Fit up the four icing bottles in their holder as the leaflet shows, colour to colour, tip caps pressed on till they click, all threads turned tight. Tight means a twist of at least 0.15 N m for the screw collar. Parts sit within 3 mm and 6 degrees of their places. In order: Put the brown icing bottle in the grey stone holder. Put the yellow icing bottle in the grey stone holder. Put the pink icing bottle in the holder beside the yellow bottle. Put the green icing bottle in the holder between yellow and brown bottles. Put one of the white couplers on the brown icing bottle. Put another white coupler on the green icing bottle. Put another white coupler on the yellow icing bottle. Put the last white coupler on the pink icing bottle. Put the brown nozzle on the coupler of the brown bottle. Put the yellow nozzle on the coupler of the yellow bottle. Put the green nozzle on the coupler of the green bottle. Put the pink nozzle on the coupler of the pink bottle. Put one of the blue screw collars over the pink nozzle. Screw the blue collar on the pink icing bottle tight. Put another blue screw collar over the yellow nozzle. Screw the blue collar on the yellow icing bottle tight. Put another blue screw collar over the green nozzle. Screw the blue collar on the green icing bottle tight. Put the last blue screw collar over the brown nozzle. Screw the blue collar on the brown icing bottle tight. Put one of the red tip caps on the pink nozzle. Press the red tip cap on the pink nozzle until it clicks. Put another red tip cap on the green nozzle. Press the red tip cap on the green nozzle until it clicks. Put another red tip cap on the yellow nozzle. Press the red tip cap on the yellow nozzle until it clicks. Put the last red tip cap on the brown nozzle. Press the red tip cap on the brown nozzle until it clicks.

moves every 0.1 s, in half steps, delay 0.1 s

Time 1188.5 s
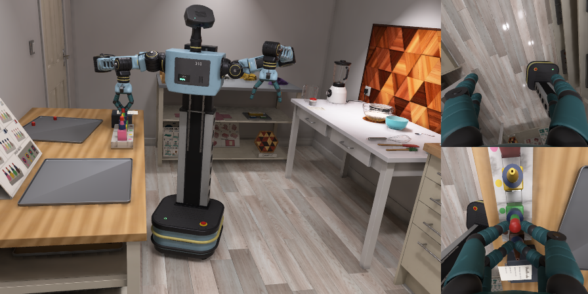C520 R389624720500600500401500487013t519487631i519516631m481507629r481492629e345580782 L562591690500600500401500515112t519566631i519434631m481434631r481566631e592550759

Rt500498500i500502500m500502500r500499500
R499496502t500496500i500504500m500505501r500496500
R499494502t500493500i500506500m500508502r500492501
R499486502m500509502r500491502
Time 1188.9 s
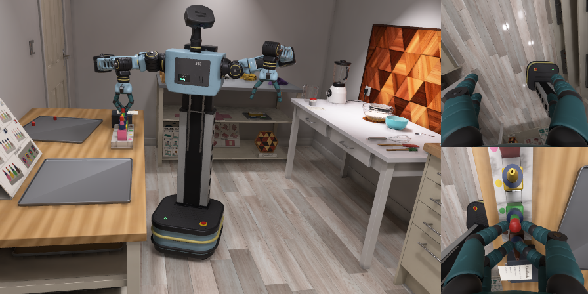C520 R389624720500600500401500487017t519485632i519518631m481509629r481491629e345580782 L562591690500600500401500515112t519566631i519434631m481434631r481566631e592550759

R499478504t500497500i500501500m500508502r500492502
R499470504m500506501
R499472504
Rr500498500
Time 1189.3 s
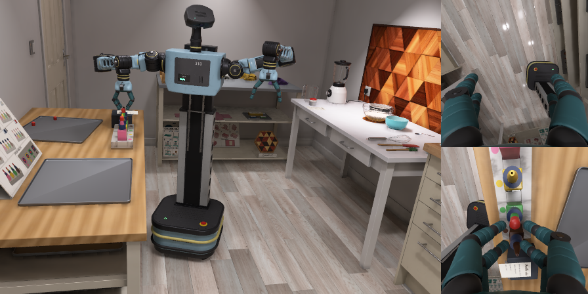C520 R389621720500600500401500487026t519479632i519521631m481518631r481482631e345579782 L562591690500600500401500515112t519566631i519434631m481434631r481566631e592550759

R499490502t500500499
Rr500499500
Ri500499500
R499500502
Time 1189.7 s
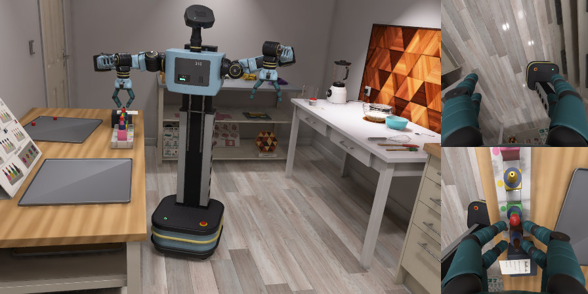C520 R388619721500600500401500487025t519480631i519521631m481519631r481481631e345579782 L562591690500600500401500515112t519566631i519434631m481434631r481566631e592550759

Rt500504500i500494499m500496500r500504500
Ri500494499
Rt500504500i500495500m500496500
Rt500504500i500496500m500496500r500504500
Rt500504500i500496500m500496500r500504500
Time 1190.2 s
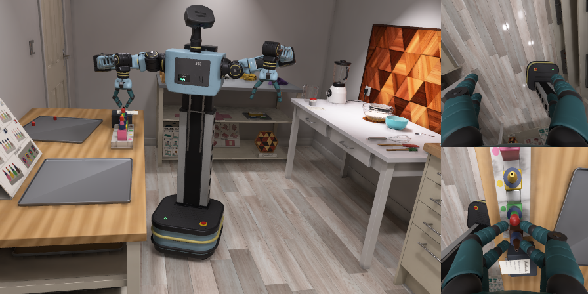C520 R388619721500600500401500487016t519483631i519516631m481516631r481484631e345579782 L562591690500600500401500515112t519566631i519434631m481434631r481566631e592550759

Rt500504500i500496500m500496500
Rt500504500i500496500m500496500r500504500
Rt500501500i500499500m500499500r500501500
Rt500503499i500494498m500494498r500506498
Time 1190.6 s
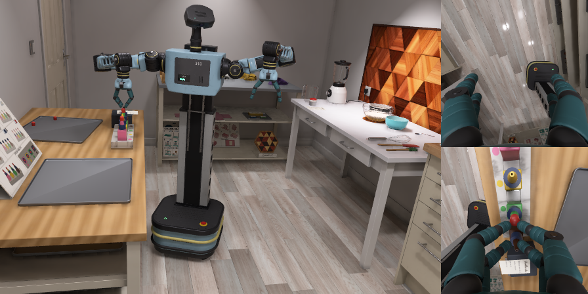C520 R388619721500600500401500487007t519488631i519511631m481512631r481488631e345579782 L562591690500600500401500515112t519566631i519434631m481434631r481566631e592550759

Rt500502500i500499500m500498500r500502500
Rt500503499i500495498m500495498r500505498
Rt500506497i500491496m500491496r500509496
Rt500501500i500498500m500499500r500501500
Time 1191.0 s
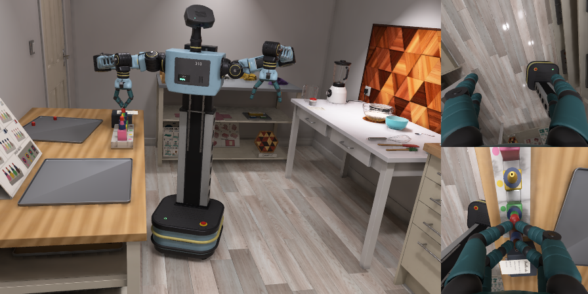C520 R388619721500600500401500487002t519491630i519508630m481509630r481491630e345579782 L562591690500600500401500515112t519566631i519434631m481434631r481566631e592550759

R499500502t500503499i500495498m500495498r500505498
R499502502t500500501i500500501m500499500r500500501
R499506502t500498501i500503501m500503501r500497501
R499512502t500501500i500499500m500499500r500501500
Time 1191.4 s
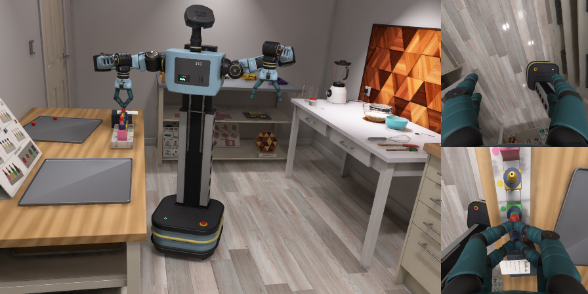C520 R388619720500600500401500487000t519492630i519506630m481507629r481493630e345579782 L562591690500600500401500515112t519566631i519434631m481434631r481566631e592550759

R499518502t500499500i500503501m500503501r500498501
R499520502t500499500m500502501
R501520503t500499501
R501520503t500499501i500503502
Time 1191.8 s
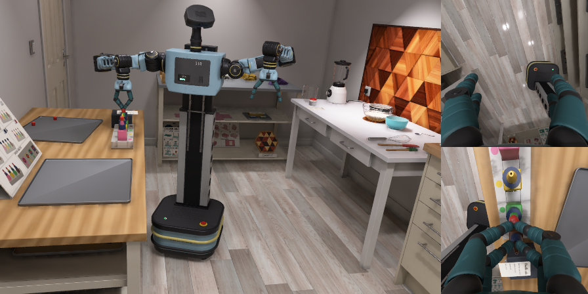C520 R388621720500600500401500487001t519491630i519508630m481509630r481491630e345579782 L562591690500600500401500515112t519566631i519434631m481434631r481566631e592550759

R501520503t500501500i500499500m500497499r500503499
Rt500503498i500494498m500493497r500507497
hold
hold
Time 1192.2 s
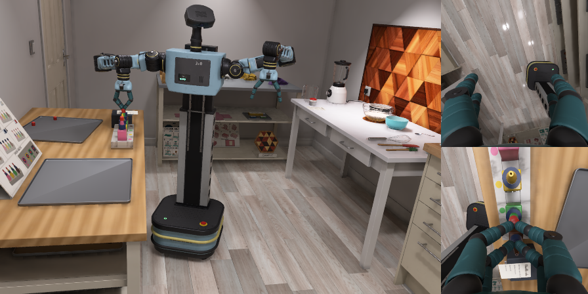C520 R388621720500600498401499487000t519492630i519508629m481507630r481493630e345579782 L563591691500600500401500515112t519566631i519434631m481434631r481566631e592550759

hold
R501520503
R501524503
R501526503
hold
R499526502
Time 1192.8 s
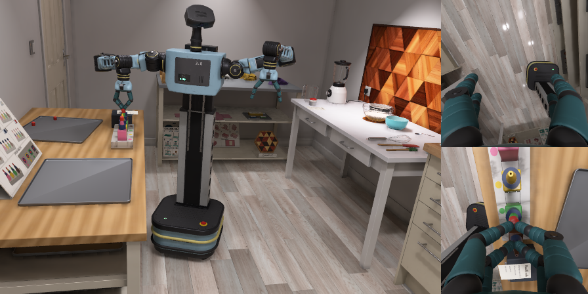C520 R388621720499600498401499487001t519491629i519508628m481506629r481494629e345579783 L563591691500600500401500515112t519566631i519434631m481434631r481566631e592550759

R499526502
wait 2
R501512503t500502500i500496500m500497499r500503499
R501496503t500497501i500502502m500504500r500496500
R499480502t500491502i500509503m500511502r500489502
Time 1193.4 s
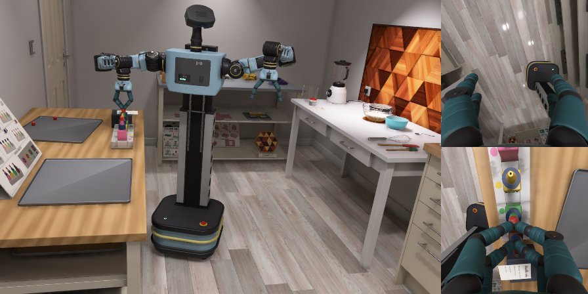C520 R388621720499600497401499487001t519491629i519508628m481506629r481494629e345579783 L563591691500600500401500515112t519566631i519434631m481434631r481566631e592550759

R499466502t500489502i500511503m500513502r500487502
R501466504t500490501i500511502
Rt500495500i500506501r500494500
Rm500503500
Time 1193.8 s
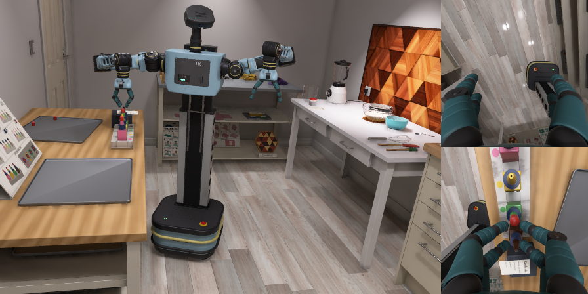C520 R388618720500600500401500487020t519482631i519517631m481517631r481483631e345579782 L562591690500600500401500515112t519566631i519434631m481434631r481566631e592550759

hold
hold
hold
R499506502t500498500i500503500m500502500r500497500
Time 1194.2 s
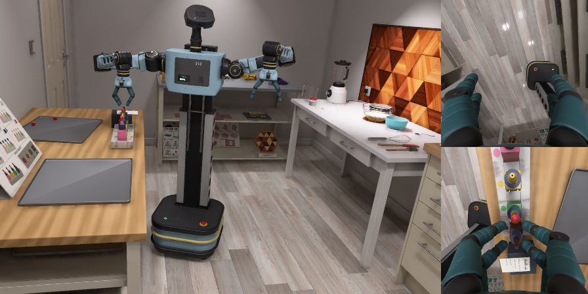C520 R388617720500600500401500487024t519480631i519520631m481520631r481480631e345579781 L562591690500600500401500515112t519566631i519434631m481434631r481566631e592550759

R499516502
R499528502m500502500
R499536502
R499534502
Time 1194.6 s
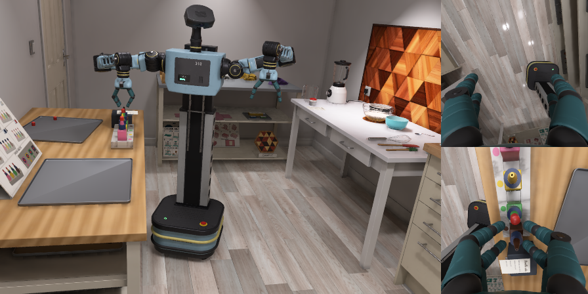C520 R388619720500600500401500487028t519478631i519522631m481522631r481478631e345579782 L562591690500600500401500515112t519566631i519434631m481434631r481566631e592550759

R499526502
R499516502
hold
hold
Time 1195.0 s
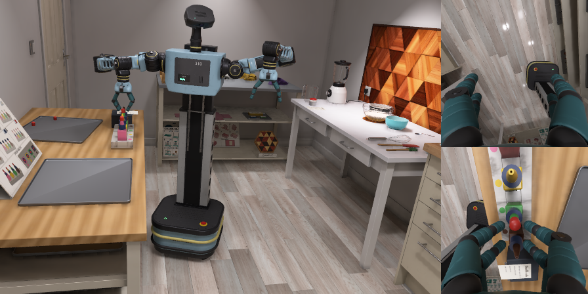C520 R388623720500600500401500487029t519478631i519523631m481522631r481477631e345580782 L562591690500600500401500515112t519566631i519434631m481434631r481566631e592550759

hold
hold
Rt500510500i500495500m500494500r500510500
hold
Rt500505500i500495500r500505500
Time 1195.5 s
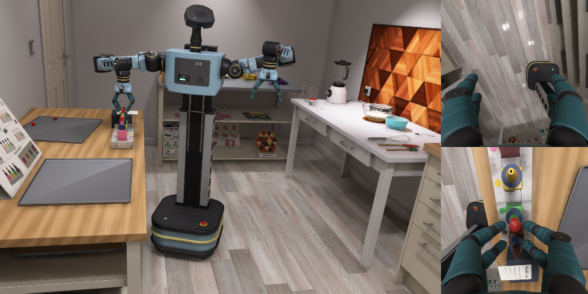C520 R388624720500600500401500487023t519482631i519521631m481520631r481481631e345580782 L562591690500600500401500515112t519566631i519434631m481434631r481566631e592550759

Rt500503500i500495500m500494500r500504500
Rt500501500i500495500
Ri500498499m500498499
Rt500504499i500494498m500495498r500505498
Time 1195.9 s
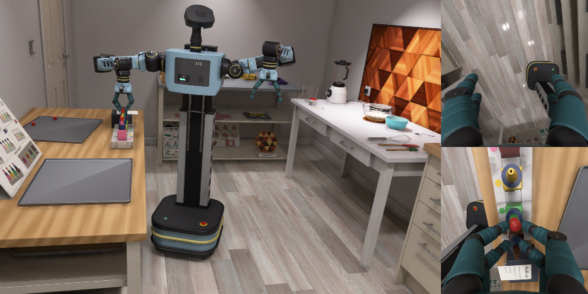C520 R388624720500600500401500487015t519486631i519517632m481514631r481486631e345580782 L562591690500600500401500515112t519566631i519434631m481434631r481566631e592550759

Rt500507497i500489496m500491496r500510496
Rt500509496i500487495m500489495r500511495
hold
Rt500509497i500486495m500494498r500506498
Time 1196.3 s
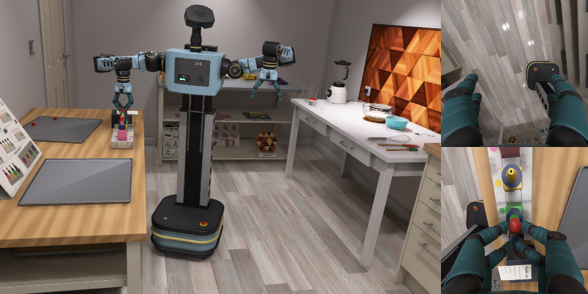C520 R388624720500600500401500487013t519487630i519516631m481507628r481494628e345580782 L562591690500600500401500515112t519566631i519434631m481434631r481566631e592550759

hold
hold
hold
hold
hold
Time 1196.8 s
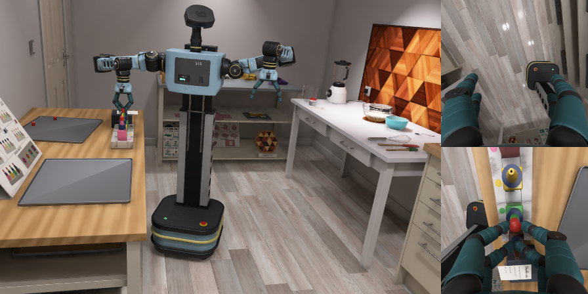C520 R388624720500600500401500487013t519487631i519516631m481507629r481494628e345580782 L562591690500600500401500515112t519566631i519434631m481434631r481566631e592550759

Rt500508497i500487495m500496498r500504498
R499498502i500488496
R499494502
R499492502
Rt500507497
R499496502
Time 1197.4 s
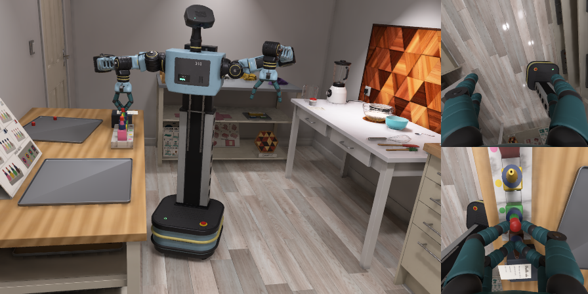C520 R388623720500600500401500487013t519487631i519516631m481507628r481494628e345580782 L562591690500600500401500515112t519566631i519434631m481434631r481566631e592550759

hold
hold
R499490502t500508497i500486495m500495498r500505498
R499480502
R499474502
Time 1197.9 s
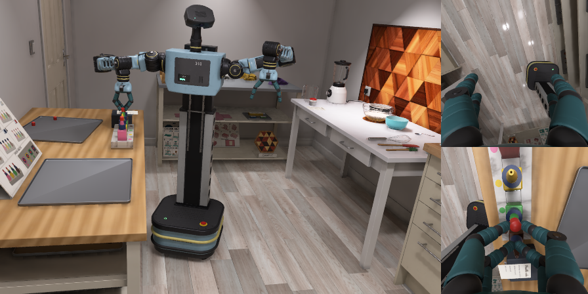C520 R388623720500600500401500487013t519487630i519516631m481507628r481494628e345580782 L562591690500600500401500515112t519566631i519434631m481434631r481566631e592550759

R499476502
hold
hold
hold
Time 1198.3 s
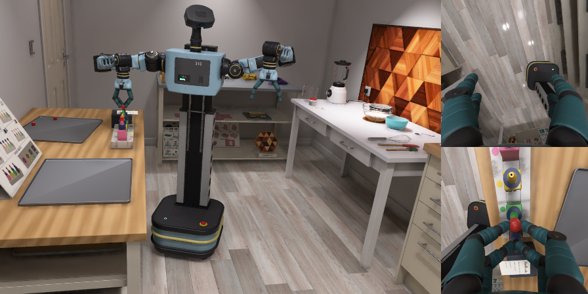C520 R388619720500600500401500487013t519487630i519516631m481507629r481494628e345579782 L562591690500600500401500515112t519566631i519434631m481434631r481566631e592550759

hold
R503502503497500510500
R505506504496500520500
R507512504495500522500
R505516504497500516500
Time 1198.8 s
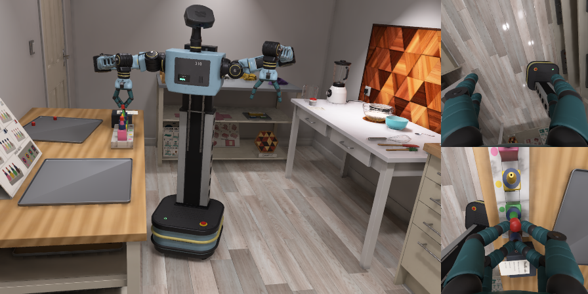C520 R388619720496600499401496487013t519487630i519516631m481507629r481494628e345579780 L562591690500600500401500515112t519566631i519434631m481434631r481566631e592550759

R503518503
R501518503
R499514504
R499510502
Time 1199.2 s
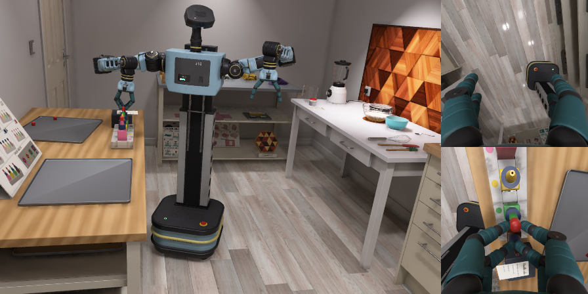C520 R389622721489599498402489487013t519487630i519516631m481507629r481494628e346581779 L562591690500600500401500515112t519566631i519434631m481434631r481566631e592550759

R499506502
hold
hold
hold
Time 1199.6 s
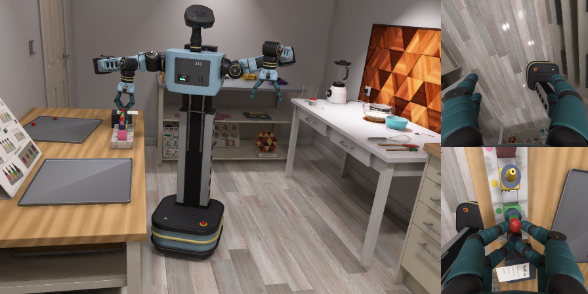C520 R389623720489599498402489487013t519487630i519516631m481507629r481494628e346581779 L562591690500600500401500515112t519566631i519434631m481434631r481566631e592550759

R499498504t500506498i500490496m500496498r500503498
Rt500502499i500496499m500499499r500501499
R499496502t500499500i500501500m500501500r500499500
R499496502t500497500i500503500m500503500r500497500
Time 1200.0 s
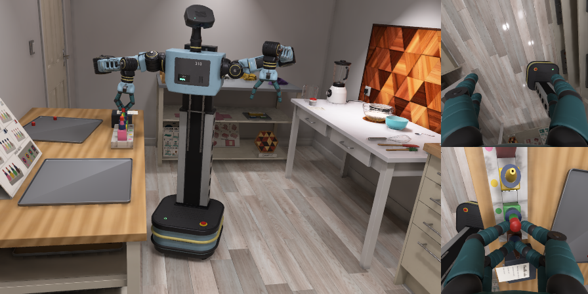C520 R389623721489599498401489487013t519487631i519516631m481507628r481494628e346581779 L562591690500600500401500515112t519566631i519434631m481434631r481566631e592550759

R499490502t500495500i500505500m500505500r500495500
R499482502501500498500t500494500i500506499m500509501r500490501
R497474501502500488500t500496500i500502500m500509502r500490502
R494472500503500478500i500499500m500508502r500492502
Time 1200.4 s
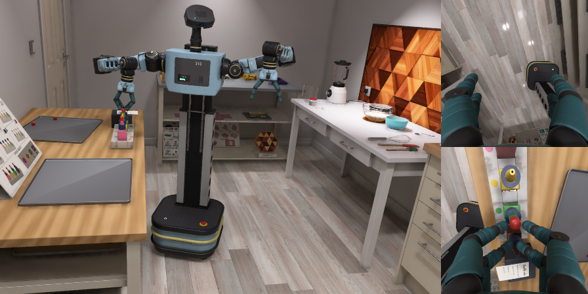C520 R389622721489599498401489487023t519482631i519521631m481512629r481489629e346581779 L562591690500600500401500515112t519566631i519434631m481434631r481566631e592550759

R494478500502500480500
Rr500497501
hold
hold
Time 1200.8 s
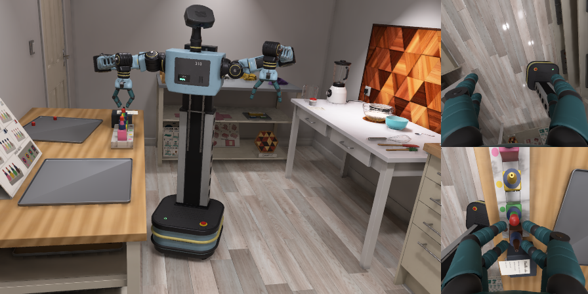C520 R388618720499600499401499487024t519480631i519520631m481519631r481482630e345579781 L562591690500600500401500515112t519566631i519434631m481434631r481566631e592550759

hold
Rt500504500i500495500m500496500r500504500
hold
Rt500504500i500495500r500504500
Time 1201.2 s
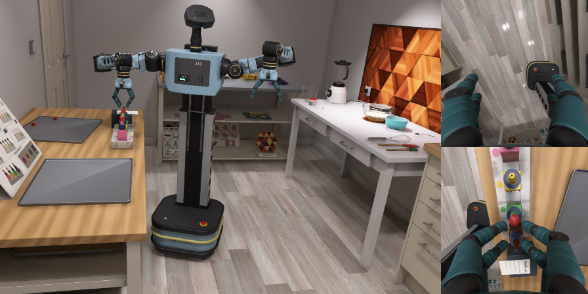C520 R388618720500600500401499487020t519482631i519518631m481518631r481482631e345579781 L562591690500600500401500515112t519566631i519434631m481434631r481566631e592550759

Rt500504500i500495500m500496500r500504500
Rt500504500i500495500m500496500r500504500
Rt500504500i500495500r500504500
Rt500504500m500496500r500504500
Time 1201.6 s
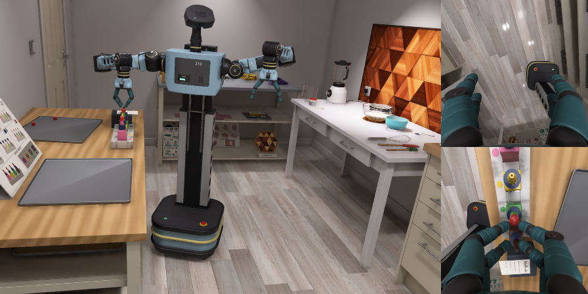C520 R388618720499600500401499487009t519487631i519512631m481513631r481487631e345579781 L562591690500600500401500515112t519566631i519434631m481434631r481566631e592550759

Rt500501500i500497499m500498500
Rt500504498i500492496m500493497r500508497
Rt500501500i500497499m500498500r500502500
Rt500505498i500492497m500493497r500507497
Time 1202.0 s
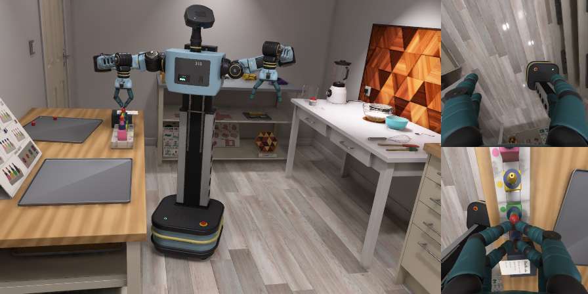C520 R388618720499600500401499487000t519490630i519507629m481509630r481492630e345579781 L562591690500600500401500515112t519566631i519434631m481434631r481566631e592550759

Rt500507497i500489495m500490495r500510495
R499504502t500498501i500503501m500503501r500498501
R499510502t500500501i500500501m500499500r500501500
R499516502
R501520503t500503499i500496499m500496499r500505499
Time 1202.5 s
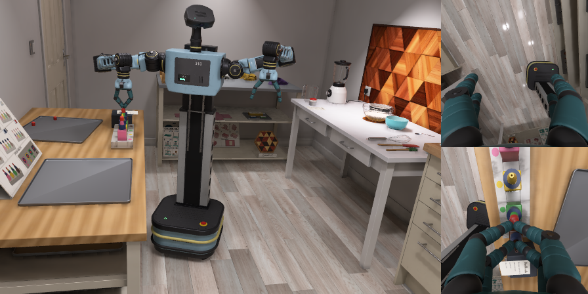C520 R388619720499600500401499487000t519491630i519506630m481508629r481493630e345579782 L562591690500600500401500515112t519566631i519434631m481434631r481566631e592550759

R501520503t500499500i500504501m500502501r500497501
R501520504
R499520502501500498500t500499501i500505502m500502501r500497501
Rt500499501i500505503m500501501
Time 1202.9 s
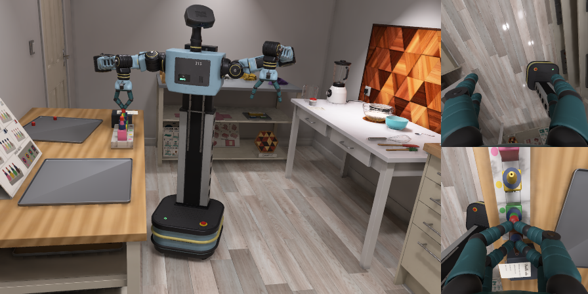C520 R388621720499600498401499487000t519491630i519507629m481509630r481491630e345579782 L562591691500600500401500515112t519566631i519434631m481434631r481566631e592550759

Rt500501500i500500501m500498499r500504499
Rt500503499i500494498m500493497r500508497
hold
hold
